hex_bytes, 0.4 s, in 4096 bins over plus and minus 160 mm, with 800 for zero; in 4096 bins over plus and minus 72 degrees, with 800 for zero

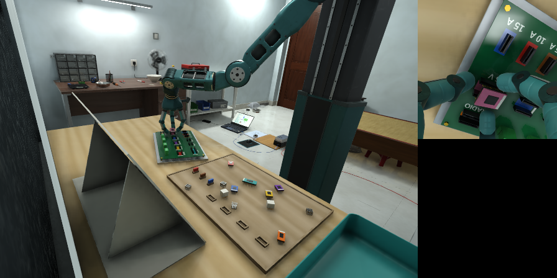R -140 359 939, 7 100 -3, 25 -5 -97, 38, tips 0 -24 153, 18 10 152, -32 19 153. Base. Camera 400, 3 39 92, 100 -7 0

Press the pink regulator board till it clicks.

7EF8187237FE7FF81DD0A8008567FF7C77E77FE8377DC7FF800800800
